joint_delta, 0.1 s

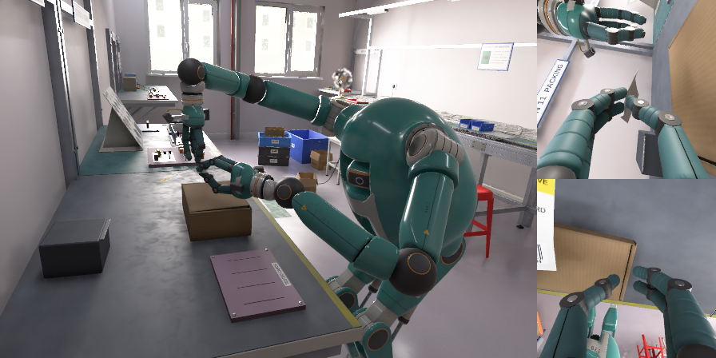R joints 130 44 -78 59 103 -102 122, 618 -103 162, -2 -1 -100, 24 -97 1, 17, tips 0 -18 146, 12 17 147, -12 17 147. L joints 58 50 -23 116 38 -23 27, 616 54 162, 70 -71 4, -4 -10 -99, 0, tips 0 5 145, 12 -7 147, -12 -9 146. Torso joints 362. Base. Camera 758 954 440, -31 -90 -31, -95 32 4

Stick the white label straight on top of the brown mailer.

R500500500499500500500499t500500500i500500500m500500500 L434405534572404457511501t500492496i500508497m500506498 B500500500
